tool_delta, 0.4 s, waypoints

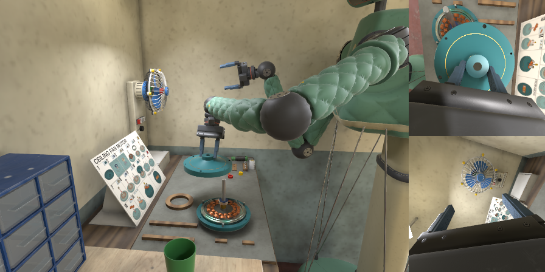R 103 56 1299, -97 16 19, 23 90 37, 110. L 15 358 979, -12 92 -37, -95 0 31, 50. Base. Camera 1403, 0 27 96, 100 0 0

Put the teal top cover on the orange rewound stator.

R500500500 L569440512507500485490 B500500500
